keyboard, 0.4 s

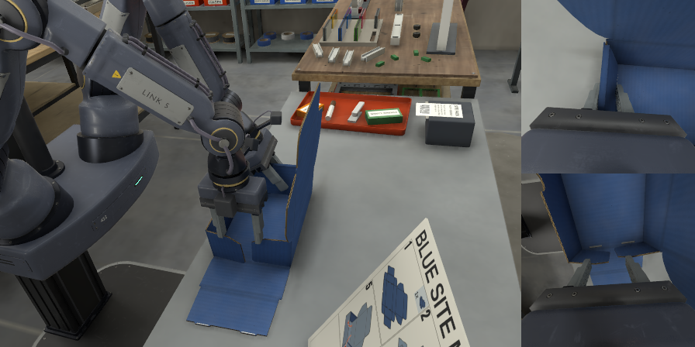R -90 533 580, 0 100 0, 95 0 -31, 64. L 0 582 804, 53 84 -9, -26 6 -96, 28. Base. Camera 618, -5 57 82, 100 9 0

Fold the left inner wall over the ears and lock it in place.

L> d1 r1 w4 k5 e3 j2 x16
